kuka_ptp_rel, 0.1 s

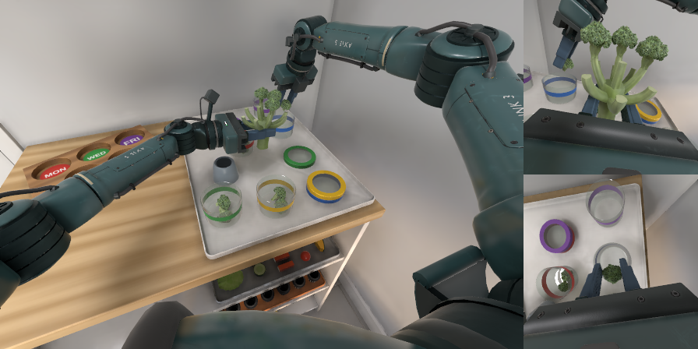R joints 103 36 -110 52 -77 64 9, 685 -332 962, 40 5 -92, 11 -99 -1, 32. L joints 73 -2 -82 47 -21 40 -91, 557 -223 964, 0 -99 -10, -100 0 0, 33. Torso joints 331. Base. Head -21 43. Camera 107 -30 1264, 68 -27 -69, -37 -93 0

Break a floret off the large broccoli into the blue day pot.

R: PTP_REL {A1 -0.20, A2 -0.05, A3 0.07, A4 -0.31, A5 0.05, A6 -0.08, A7 -0.25}
R: GRIP(20.6)
L: PTP_REL {A1 0.00, A2 -0.05, A3 -0.01, A4 -0.08, A5 0.00, A6 0.03, A7 -0.01}
L: GRIP(19.6)
